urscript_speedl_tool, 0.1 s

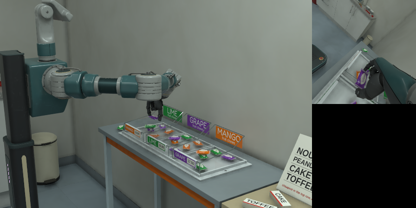R -13 582 1923, 0 100 2, -61 -1 79, 38, tips 15 10 124, 15 83 125, 6 44 66, -10 41 59, -22 41 53. Base. Camera 713, 0 26 97, 100 1 0

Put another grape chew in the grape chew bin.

speedl(in_tool([-0.001, -0.200, 0.096, 0.04, -0.02, 0.31]), a=5)
rq_move(192)
set_thumb([0.000, 0.000, 0.000])
set_index([0.000, 0.000, 0.000])
set_middle([0.000, 0.000, 0.000])
set_ring([0.000, 0.000, 0.000])
set_little([0.000, 0.000, 0.000])
set_base([0.000, 0.000, 0.00])
